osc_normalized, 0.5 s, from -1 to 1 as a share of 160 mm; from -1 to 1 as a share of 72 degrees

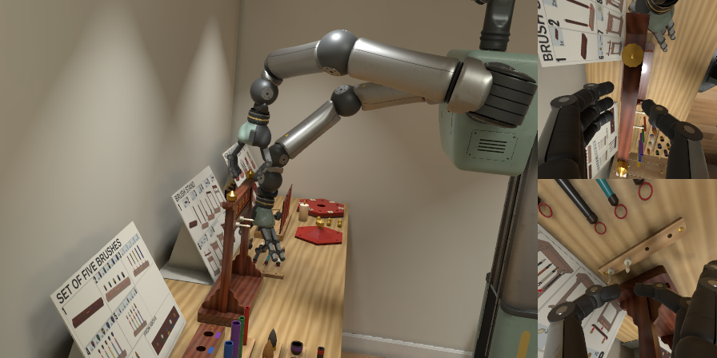R 621 -211 78, 13 15 -98, -87 50 -4, 15, tips 0 -17 129, 23 100 132, 0 16 131, -23 102 129. L 634 -70 364, 13 0 -99, -99 0 -13, 38, tips 0 29 145, 23 -27 147, 0 -27 147, -23 -27 147. Base. Camera 365 1404 743, 13 -96 -25, -98 -16 9

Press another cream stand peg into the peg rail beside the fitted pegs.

[0.000, 0.001, -0.225, 0.000, 0.000, 0.000, 0.76, 0.000, 0.000, 0.000, 0.000, 0.000, 0.000, 0.000, 0.000, 0.000, 0.000, 0.000, 0.000, 0.000, 0.000, 0.000, 0.000, 0.000, 0.000, 0.39, 0.000, 0.000, 0.000, 0.000, 0.000, 0.000, 0.000, 0.000, 0.000, 0.000, 0.000, 0.000, 0.000, 0.000, 0.000]
